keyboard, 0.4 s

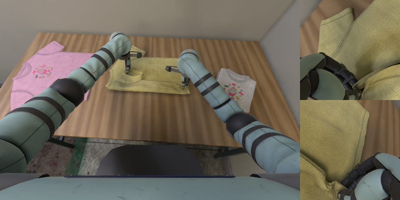R 176 581 391, -3 94 -34, 49 31 81, 5, tips 13 31 104, 18 48 105, 3 49 105. L -120 578 494, -2 94 -35, 8 -34 -93, 2, tips 11 -34 103, 18 -48 105, 4 -49 105. Base. Head 0 58. Camera 609, 0 88 47, 100 0 0

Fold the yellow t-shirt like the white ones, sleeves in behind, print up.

R> r3 w5 i2 z12 thumb 0 -4 1 index 0 4 1 middle 0 6 0 L> r3 w4 i3 z17 thumb 0 5 0 index 0 -5 -1 middle 0 -6 0
